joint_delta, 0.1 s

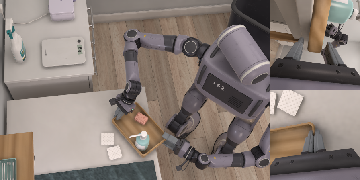R joints 51 70 -52 115 -122 81 55, 465 -373 28, 41 -10 -90, -24 -97 0, 6. L joints 29 11 -51 85 -69 37 9, 416 -127 18, 7 -100 0, -1 0 100, 60. Torso joints 227. Camera 1089 77 1706, -41 -25 -88, -59 80 6

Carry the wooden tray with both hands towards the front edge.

R499501500498505498499494 L500500499502499498501488
